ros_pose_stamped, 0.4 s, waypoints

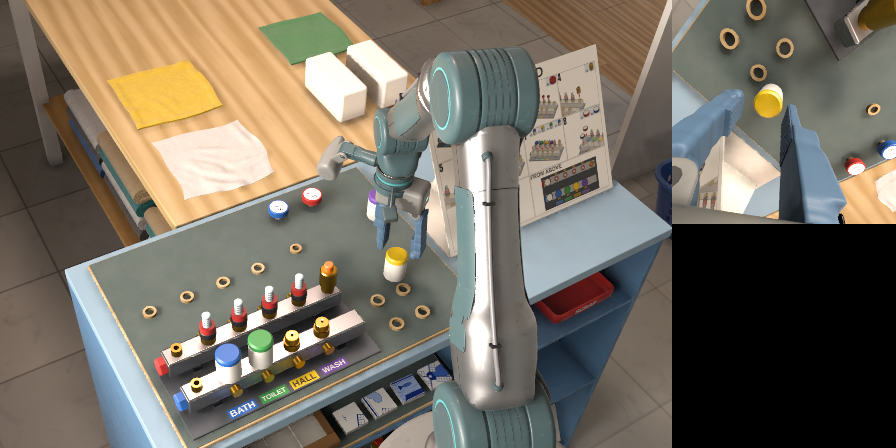R 495 -172 87, -1 0 -100, 83 56 0, 49. Base. Camera -330 502 1172, 59 -40 -70, -52 -85 5
pose: {position: {x: 0.4950, y: -0.1718, z: 0.0869}, orientation: {x: -0.469, y: -0.883, z: 0.000, w: 0.004}}
gripper: {position: 0.0493}
base: {forward: 0.0000, left: 0.0000, turn_left: 0.000}

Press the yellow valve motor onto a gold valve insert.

pose: {position: {x: 0.4941, y: -0.1702, z: 0.0793}, orientation: {x: -0.470, y: -0.883, z: 0.001, w: 0.002}}
base: {forward: 0.0009, left: 0.0008, turn_left: 0.000}
